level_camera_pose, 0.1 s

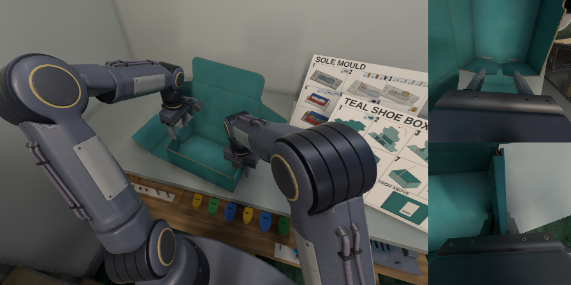R 104 603 360, 16 98 -8, 87 -18 -46, 25. L -129 524 494, 0 100 1, -47 1 -88, 63. Base. Head 23 50. Camera 631, 0 77 64, 100 0 0
R526651340516598492587482454025 L468631374500600501453501412063 B500500500 E500500

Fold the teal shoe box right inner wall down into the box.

R526654340517598491586480454025 L468633373499600500453500412065
